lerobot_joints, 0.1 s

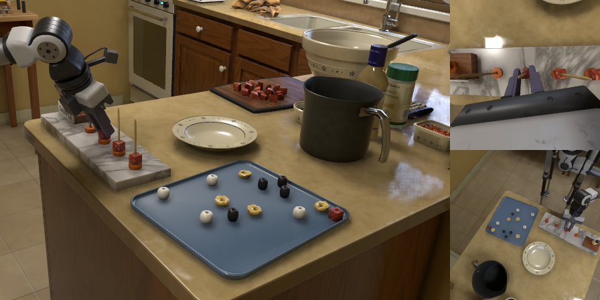R joints -86 88 70 129 99 87 -47, 673 147 53, 48 4 -88, 9 -100 1, 18. Torso joints 566. Camera 142 -720 466, 66 63 -41, 71 -70 7
{"j1.pos": -85.7, "j2.pos": 88.5, "j3.pos": 69.7, "j4.pos": 129.1, "j5.pos": 99.2, "j6.pos": 87.4, "j7.pos": -47.4, "grip.pos": 17, "t1.pos": 565.7}

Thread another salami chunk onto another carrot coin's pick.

{"j1.pos": -85.6, "j2.pos": 88.6, "j3.pos": 69.6, "j4.pos": 128.9, "j5.pos": 98.9, "j6.pos": 87.5, "j7.pos": -47.4, "grip.pos": 27, "t1.pos": 565.3}
